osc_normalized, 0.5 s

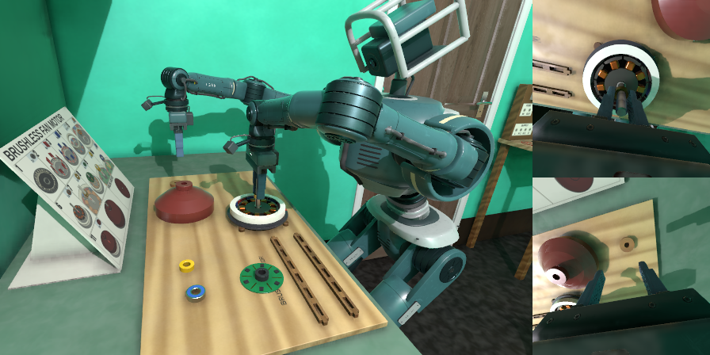R 569 -273 139, 0 1 -100, -2 -100 -1, 60. L 384 -33 86, 0 0 -100, 0 -100 0, 23. Base. Camera 611 671 431, -31 -87 -38, -95 31 5

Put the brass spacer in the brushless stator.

[0.000, 0.000, 0.000, 0.000, 0.000, 0.000, -0.10, -0.003, 0.000, -0.145, 0.000, 0.000, 0.000, 0.99, 0.000, 0.000, 0.000]
